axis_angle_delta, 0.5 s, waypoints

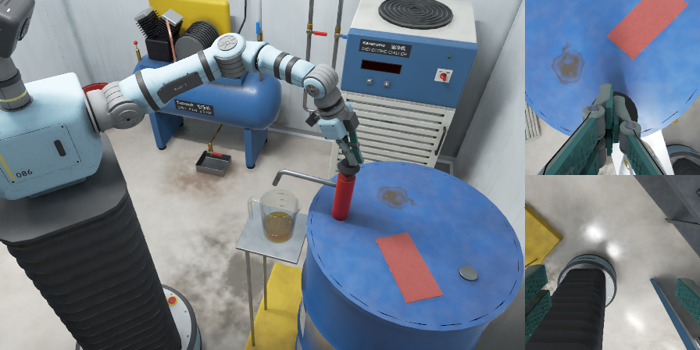R 552 -214 1126, 0 0 -100, 0 -100 0, 120. L 357 687 1231, 30 31 -90, 50 -86 -13, 0. Camera 952 134 1943, -64 32 -70, 46 89 -1

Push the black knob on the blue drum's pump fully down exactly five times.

right position: 0.1 0.2 0.0; rotation: -0.95 0.31 0.06 0.1
left position: 0.0 0.1 3.4; rotation: -0.96 0.26 0.07 0.9
